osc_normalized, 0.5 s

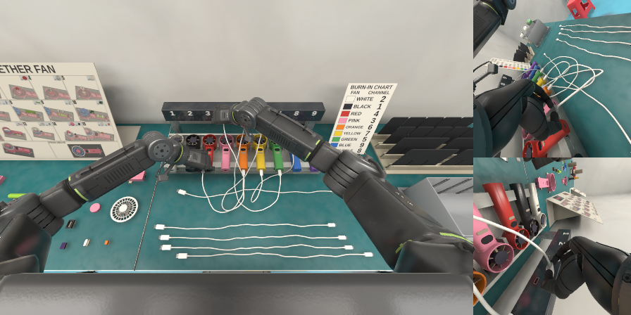R 642 50 181, 68 0 -73, 0 100 0, 5, tips 16 26 90, 15 50 92, 5 38 52, -9 36 47, -18 35 43. L 458 115 118, 21 0 -98, 0 100 0, 3, tips 15 -28 90, 15 -49 91, 6 -38 52, -9 -37 47, -19 -35 42. Base. Head 0 56. Camera 126 1 695, 56 0 -83, 0 -100 0

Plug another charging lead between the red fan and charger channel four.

[0.022, -0.016, -0.098, -0.022, 0.001, 0.021, 1.00, 0.000, 0.000, 0.000, 0.000, 0.000, 0.000, 0.000, 0.000, 0.000, 0.000, 0.000, 0.000, 0.000, 0.000, 0.000, 0.008, -0.003, -0.121, -0.015, 0.045, -0.007, 1.00, 0.000, 0.000, 0.000, 0.000, 0.000, 0.000, 0.000, 0.000, 0.000, 0.000, 0.000, 0.000, 0.000, 0.000, 0.000, 0.000, 0.000, 0.000, 0.000, 0.000]
